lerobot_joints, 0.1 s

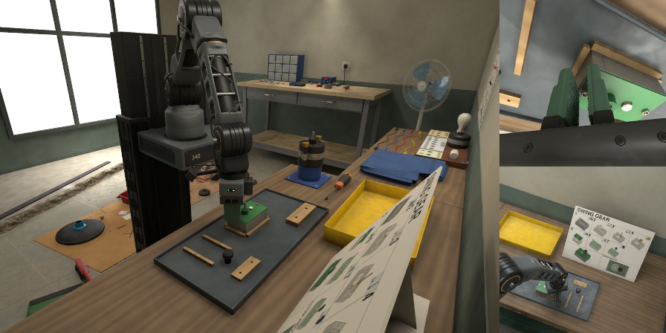R joints 23 43 101 0 35 115, 490 -181 60, 0 0 -100, -67 74 0, 13. Torso joints 535. Base. Camera 932 -618 432, -62 69 -37, 74 67 2
{"j1.pos": 22.8, "j2.pos": 43.5, "j3.pos": 101.2, "j4.pos": 0.0, "j5.pos": 35.0, "j6.pos": 114.9, "grip.pos": 14, "t1.pos": 535.4, "forward.pos": 0.0, "left.pos": 0.0, "turn_left.pos": 0.0}

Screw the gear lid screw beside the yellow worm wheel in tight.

{"j1.pos": 23.1, "j2.pos": 44.3, "j3.pos": 99.3, "j4.pos": 0.2, "j5.pos": 36.2, "j6.pos": 85.6, "grip.pos": 24, "t1.pos": 535.4, "forward.pos": 0.1, "left.pos": 0.0, "turn_left.pos": 0.0}
